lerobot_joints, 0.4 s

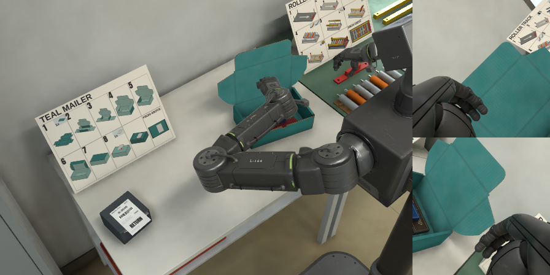R joints 105 89 -126 132 38 -38 54, 441 -302 222, 17 4 -99, 96 23 17, 36, tips 13 15 104, 17 63 106, 3 64 105, -11 64 102, -23 65 92. L joints 67 39 -83 127 15 -64 69, 490 2 271, 36 -20 -91, -80 44 -42, 36, tips 12 -15 104, 17 -63 105, 3 -64 105, -10 -65 103, -23 -66 92. Torso joints 865. Base. Camera -296 824 1391, 53 -37 -76, -62 -78 -5
{"right_j1.pos": 105.2, "right_j2.pos": 89.3, "right_j3.pos": -126.2, "right_j4.pos": 131.8, "right_j5.pos": 38.1, "right_j6.pos": -38.2, "right_j7.pos": 53.7, "right_grip.pos": 45, "right_thumb_x.pos": 12.6, "right_thumb_y.pos": 15.0, "right_thumb_z.pos": 104.5, "right_index_x.pos": 17.3, "right_index_y.pos": 63.4, "right_index_z.pos": 105.6, "right_middle_x.pos": 3.4, "right_middle_y.pos": 63.7, "right_middle_z.pos": 104.9, "right_ring_x.pos": -10.8, "right_ring_y.pos": 63.8, "right_ring_z.pos": 102.0, "right_little_x.pos": -22.8, "right_little_y.pos": 64.7, "right_little_z.pos": 92.1, "left_j1.pos": 66.9, "left_j2.pos": 39.0, "left_j3.pos": -83.0, "left_j4.pos": 127.4, "left_j5.pos": 15.4, "left_j6.pos": -64.5, "left_j7.pos": 69.3, "left_grip.pos": 45, "left_thumb_x.pos": 12.4, "left_thumb_y.pos": -14.8, "left_thumb_z.pos": 104.5, "left_index_x.pos": 17.4, "left_index_y.pos": -63.4, "left_index_z.pos": 105.4, "left_middle_x.pos": 3.2, "left_middle_y.pos": -63.7, "left_middle_z.pos": 105.4, "left_ring_x.pos": -10.1, "left_ring_y.pos": -64.7, "left_ring_z.pos": 102.5, "left_little_x.pos": -22.9, "left_little_y.pos": -66.0, "left_little_z.pos": 91.6, "t1.pos": 865.2, "forward.pos": 0.0, "left.pos": 0.0, "turn_left.pos": 0.0}

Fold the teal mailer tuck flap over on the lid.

{"right_j1.pos": 105.1, "right_j2.pos": 87.9, "right_j3.pos": -126.2, "right_j4.pos": 131.1, "right_j5.pos": 38.0, "right_j6.pos": -38.4, "right_j7.pos": 54.6, "right_grip.pos": 45, "right_thumb_x.pos": 13.1, "right_thumb_y.pos": 14.9, "right_thumb_z.pos": 104.2, "right_index_x.pos": 17.3, "right_index_y.pos": 63.4, "right_index_z.pos": 105.6, "right_middle_x.pos": 3.4, "right_middle_y.pos": 63.7, "right_middle_z.pos": 104.9, "right_ring_x.pos": -10.7, "right_ring_y.pos": 63.2, "right_ring_z.pos": 102.0, "right_little_x.pos": -22.7, "right_little_y.pos": 64.5, "right_little_z.pos": 91.9, "left_j1.pos": 67.0, "left_j2.pos": 39.3, "left_j3.pos": -82.9, "left_j4.pos": 126.5, "left_j5.pos": 15.9, "left_j6.pos": -63.2, "left_j7.pos": 69.1, "left_grip.pos": 45, "left_thumb_x.pos": 12.8, "left_thumb_y.pos": -15.3, "left_thumb_z.pos": 105.0, "left_index_x.pos": 17.4, "left_index_y.pos": -63.6, "left_index_z.pos": 105.4, "left_middle_x.pos": 3.3, "left_middle_y.pos": -63.9, "left_middle_z.pos": 105.4, "left_ring_x.pos": -10.1, "left_ring_y.pos": -63.9, "left_ring_z.pos": 102.5, "left_little_x.pos": -22.7, "left_little_y.pos": -66.2, "left_little_z.pos": 91.5, "t1.pos": 865.2, "forward.pos": 23.1, "left.pos": 13.3, "turn_left.pos": -2.5}
